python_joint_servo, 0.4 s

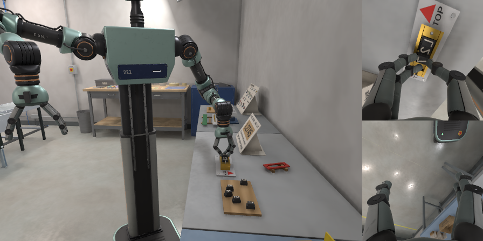R joints -16 107 123 -85 68 124, 384 -404 319, 0 0 -100, 0 100 0, 126, tips 0 -75 146, 12 74 147, -12 74 147. L joints -30 35 121 26 -86 94, 278 356 68, 3 6 -100, -23 -97 -6, 10, tips 0 15 145, 12 -18 147, -12 -7 144. Torso joints 891. Base. Camera 1158 -241 534, -89 37 -27, 38 92 -1
right.servo_j([-0.278, 1.865, 2.149, -1.478, 1.179, 2.171])
right.gripper.move(0.126)
right.move_thumb(0.000, -0.075, 0.146)
right.move_index(0.012, 0.074, 0.147)
right.move_middle(-0.012, 0.074, 0.147)
left.servo_j([-0.520, 0.612, 2.109, 0.460, -1.495, 1.644])
left.gripper.move(0.010)
left.move_thumb(0.000, 0.015, 0.145)
left.move_index(0.012, -0.018, 0.147)
left.move_middle(-0.012, -0.007, 0.144)
torso.move(0.891)
base.move(0.000, 0.000, 0.000)

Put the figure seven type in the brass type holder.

left.servo_j([-0.506, 0.568, 2.077, 0.427, -1.489, 1.609])
left.gripper.move(0.000)
left.move_thumb(0.000, 0.010, 0.143)
left.move_index(0.012, -0.008, 0.143)
